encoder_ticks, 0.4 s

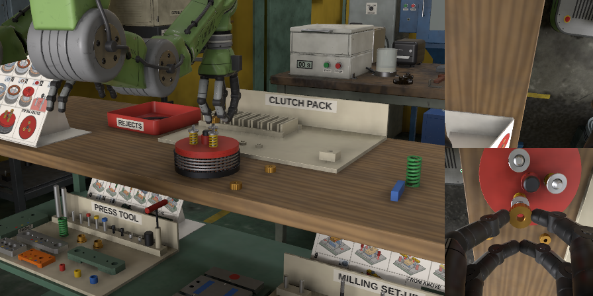R joints -9 4 57 57 109 160 113, 540 -129 1031, 0 -1 -100, 100 8 0, 20, tips 19 -16 147, 18 20 147, -18 7 143, -18 -6 143. L joints 3 -25 85 54 65 -154 67, 468 219 1037, 0 -1 -100, -100 -9 0, 126, tips 18 91 135, 18 -91 136, -18 -90 136, -18 91 136. Torso joints 810. Base. Camera -449 -799 1302, 80 54 -28, 55 -83 -2
1950,2091,2692,2694,3288,3868,3338,20,19,-16,147,18,20,147,-18,7,143,-18,-6,143,2086,1769,3020,2663,2789,301,2809,126,18,91,135,18,-91,136,-18,-90,136,-18,91,136,810,0,0,2048

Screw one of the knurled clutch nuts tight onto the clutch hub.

1948,2080,2683,2690,3355,3794,3406,5,19,-5,143,18,4,142,-18,3,142,-18,-3,142,2086,1769,3020,2663,2790,300,2809,126,18,91,135,18,-91,135,-18,-90,136,-18,90,135,810,0,0,2048
